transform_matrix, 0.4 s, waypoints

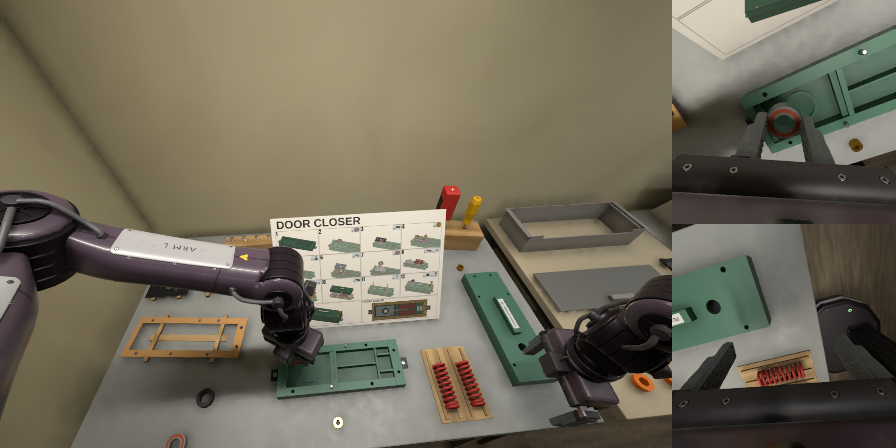R 254 -421 112, 0 0 -100, -98 18 0, 110. L 359 57 75, 0 1 -100, -49 -87 -1, 36. Base. Head -5 44. Camera 136 -10 695, 71 -6 -70, -8 -100 0
right matrix: -0.176 -0.984 0.003 0.254 -0.984 0.176 0.001 -0.421 -0.002 -0.003 -1.000 0.112; gripper: 0.110
left matrix: 0.872 -0.489 0.002 0.359 -0.489 -0.872 0.008 0.057 -0.002 -0.008 -1.000 0.075; gripper: 0.036
base: 0.000 0.000 0.000
head: -0.083 0.777

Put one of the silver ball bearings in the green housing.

right matrix: -0.176 -0.984 0.003 0.254 -0.984 0.176 0.001 -0.420 -0.002 -0.003 -1.000 0.113
left matrix: 0.869 -0.495 -0.001 0.345 -0.495 -0.869 0.000 0.039 -0.001 0.001 -1.000 0.051; gripper: 0.000
